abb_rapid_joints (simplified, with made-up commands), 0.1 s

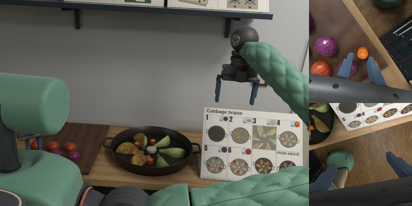R joints 163 77 -128 111 -65 116 -146, 528 -545 380, 0 0 -100, 0 -100 0, 110. L joints 107 60 -101 134 -82 87 -66, 553 229 74, 0 0 -100, -67 74 -1, 32. Torso joints 535. Camera -409 -330 705, 93 7 -36, 9 -99 5
T_ROB_R: MoveAbsJ [162.7,77.4,-128.2,110.5,-64.6,115.9,-146.0], v10, fine, tool0;
T_ROB_R: g_MoveTo 110.0;
T_ROB_L: MoveAbsJ [106.7,60.3,-100.7,133.6,-81.8,86.7,-65.8], v10, fine, tool0;
T_ROB_L: g_MoveTo 31.6;
Set_torso [535.4];

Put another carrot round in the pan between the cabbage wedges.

T_ROB_R: MoveAbsJ [162.6,77.4,-128.2,110.4,-64.7,115.8,-146.1], v10, fine, tool0;
T_ROB_L: MoveAbsJ [105.7,61.2,-101.3,134.1,-83.1,86.6,-66.1], v150, fine, tool0;
